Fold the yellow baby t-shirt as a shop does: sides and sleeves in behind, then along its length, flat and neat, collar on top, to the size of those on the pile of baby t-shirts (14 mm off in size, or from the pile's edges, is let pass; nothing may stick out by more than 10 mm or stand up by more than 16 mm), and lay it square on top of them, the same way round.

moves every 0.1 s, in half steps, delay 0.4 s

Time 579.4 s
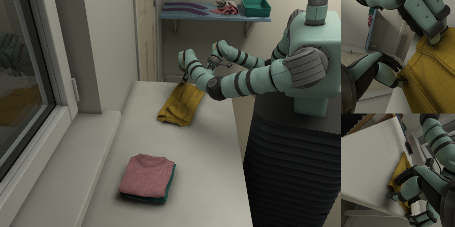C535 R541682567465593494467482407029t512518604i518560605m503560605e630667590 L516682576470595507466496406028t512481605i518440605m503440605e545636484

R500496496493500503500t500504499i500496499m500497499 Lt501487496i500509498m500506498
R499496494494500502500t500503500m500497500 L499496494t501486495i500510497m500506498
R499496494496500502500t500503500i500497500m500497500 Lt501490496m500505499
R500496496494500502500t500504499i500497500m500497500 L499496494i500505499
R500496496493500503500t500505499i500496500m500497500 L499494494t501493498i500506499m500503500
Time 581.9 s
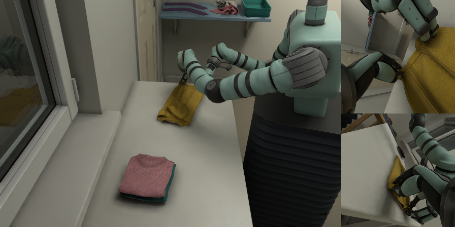C535 R540679564460590481468467411000t512537602i517547605m503545604e631669588 L515679573470595507466496406000t514462602i519451605m504455603e543637481

R499472494506500498500e483494507 L499472494496500502500
R499470492504500500500 L501470493496500502500
R499468492504500500500 L501468493496500502500
R499468492506500498500 L499468492494500502500
R498466490506500498500 L499466492493500503500
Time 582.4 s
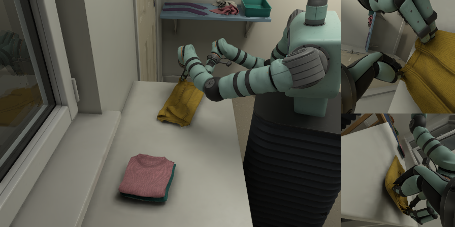C535 R539674564462591485467472410000t512537602i517547605m503545604e628667591 L515674572469595504466493406000t515462602i519451605m504455603e541634481

R499466487506498498500 L498466490494500502500
R499466487506500498500 L499466487494500502500
R497466484506500498500 L497466484
R495466478506500498500 L496466480
R493468473508500499500e463486505 L495468474
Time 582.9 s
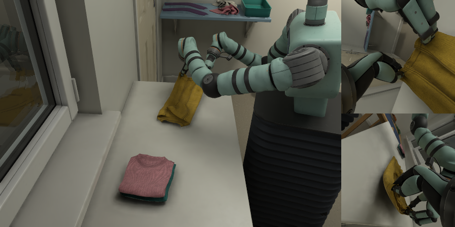C535 R539666562463592489467476409000t512537602i517547605m503545604e623663595 L514666571467594500466488407000t515462602i519451605m504455603e539630481

R493468468510500498500e457484501 L493468468502500499500
R490470463511500495500e452480501 L489470464504498498500
R489472459511500495500 L488474462504500498500
R489476459512500497500 L490478461504500498500
R490480461510500498500 L490480461504500498500
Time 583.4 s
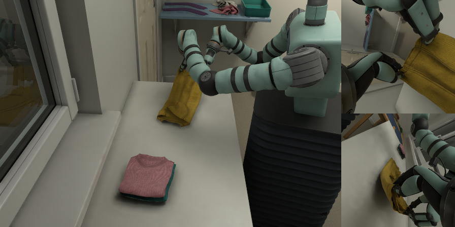C535 R537658557465594496467483407000t512537602i517547605m503545604e614659598 L513658566466594498466486407000t515462602i519451605m504455603e535628476

R489482464509498496500 L490482461503500497500
R489484464509498496500 L490484463505500496500
R490486463510500498500e458482483 L489486465507500497500
R491488465510500498500e461484480 L489488465507500497500
R492490466507498497500e463484481 L490490467507500497500
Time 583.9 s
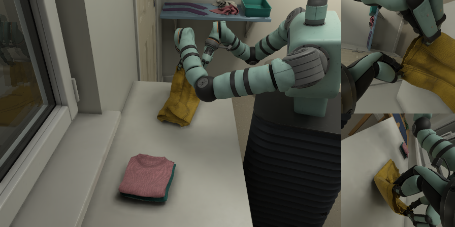C535 R534652547469595506466494406000t512537602i517547605m503545604e601653598 L509652556467595502466490406000t515462602i519451605m504455603e532628466

R493490468507498497500e466484482 L493492468507500497500
R492492471508498499500 L494494470507500495500
R493492475508500499500 L493494473505500496500
R496494476506500498500 L494494476506500498500
R496496480504498498500 L496494480506500498500
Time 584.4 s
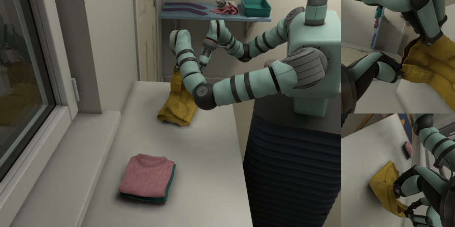C535 R530650537472595514467505406000t512537602i517547605m503545604e591648594 L506650546471595509466498406000t515462602i519451605m504455603e531631457

R498496490
L501498497
R502496499500500500500
hold
hold
